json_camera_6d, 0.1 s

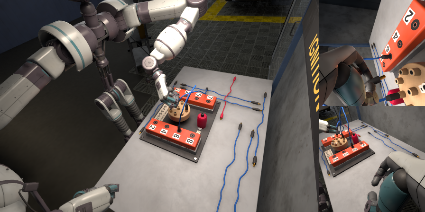R -202 287 552, -15 21 97, 98 -11 18, 6, tips 24 39 133, 26 77 135, 8 54 93. L 108 -22 868, 84 46 29, 16 -72 67, 0, tips 26 -46 133, 27 -73 135, 9 -56 78. Base. Camera 807, -14 -70 -70
{"right": {"position": [-0.202, 0.287, 0.552], "rotation": [-0.140, -0.972, 0.187, 0.978, -0.107, 0.179], "gripper": 0.006, "thumb": [0.024, 0.039, 0.133], "index": [0.026, 0.077, 0.135], "middle": [0.008, 0.054, 0.093]}, "left": {"position": [0.108, -0.022, 0.868], "rotation": [-0.516, 0.519, 0.681, 0.161, -0.722, 0.673], "gripper": 0.000, "thumb": [0.026, -0.046, 0.133], "index": [0.027, -0.073, 0.135], "middle": [0.009, -0.056, 0.078]}, "base": [0.000, 0.000, 0.000]}

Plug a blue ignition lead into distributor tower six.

{"right": {"position": [-0.202, 0.286, 0.552], "rotation": [-0.141, -0.972, 0.187, 0.978, -0.108, 0.176], "gripper": 0.006, "thumb": [0.024, 0.039, 0.133], "index": [0.027, 0.077, 0.135], "middle": [0.008, 0.054, 0.093]}, "left": {"position": [0.118, -0.015, 0.871], "rotation": [-0.390, 0.610, 0.690, 0.202, -0.674, 0.710], "gripper": 0.000, "thumb": [0.030, -0.073, 0.116], "index": [0.034, -0.045, 0.115], "middle": [0.009, -0.056, 0.078]}, "base": [0.000, 0.000, 0.000]}
